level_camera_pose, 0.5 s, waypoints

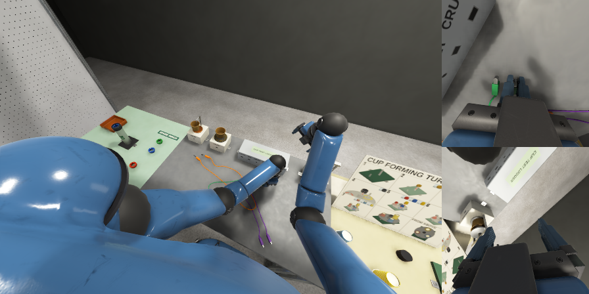R 377 509 449, 14 87 48, -52 -34 78, 94. L 260 800 372, 0 100 0, 8 0 -100, 12. Base. Camera 815, 0 78 63, 100 0 0
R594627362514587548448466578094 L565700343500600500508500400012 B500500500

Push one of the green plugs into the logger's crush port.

R592632358511586549474455585055 L566691343514599493522490403000
